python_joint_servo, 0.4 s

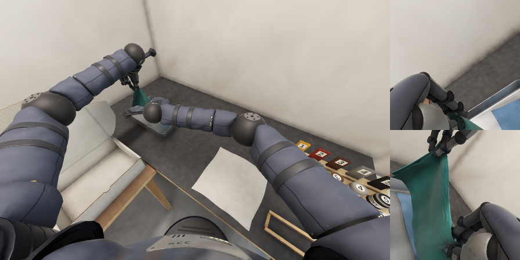R joints 77 -15 -92 65 -158 69 -98, 607 229 982, 33 8 -94, 92 19 34, 0, tips 17 43 123, 24 56 126, 6 52 124, -10 43 56, -22 42 51. L joints 85 36 -77 64 40 -95 84, 702 371 1060, 4 6 -100, -49 -87 -7, 0, tips 14 -39 124, 25 -48 125, 6 -50 125, -10 -43 56, -22 -42 51. Torso joints 730. Base. Head 5 50. Camera 127 7 1437, 64 6 -77, 9 -100 0
right.servo_j([1.339, -0.254, -1.606, 1.128, -2.763, 1.201, -1.718])
right.gripper.move(0.000)
right.move_thumb(0.017, 0.043, 0.123)
right.move_index(0.024, 0.056, 0.126)
right.move_middle(0.006, 0.052, 0.124)
right.move_ring(-0.010, 0.043, 0.056)
right.move_little(-0.022, 0.042, 0.051)
left.servo_j([1.482, 0.621, -1.337, 1.126, 0.706, -1.650, 1.464])
left.gripper.move(0.000)
left.move_thumb(0.014, -0.039, 0.124)
left.move_index(0.025, -0.048, 0.125)
left.move_middle(0.006, -0.050, 0.125)
left.move_ring(-0.010, -0.043, 0.056)
left.move_little(-0.022, -0.042, 0.051)
torso.move(0.730)
base.move(0.000, 0.000, 0.000)
head.move(0.086, 0.871)

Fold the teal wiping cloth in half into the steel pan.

right.servo_j([1.359, -0.335, -1.642, 1.035, -2.740, 1.297, -1.623])
right.move_thumb(0.017, 0.057, 0.117)
right.move_index(0.022, 0.046, 0.122)
right.move_middle(0.006, 0.046, 0.121)
right.move_ring(-0.011, 0.043, 0.055)
right.move_little(-0.021, 0.042, 0.051)
left.servo_j([1.478, 0.631, -1.335, 1.138, 0.708, -1.640, 1.452])
left.move_thumb(0.017, -0.058, 0.117)
left.move_index(0.021, -0.040, 0.121)
left.move_middle(0.005, -0.041, 0.120)
left.move_little(-0.021, -0.042, 0.051)
head.move(0.088, 0.872)
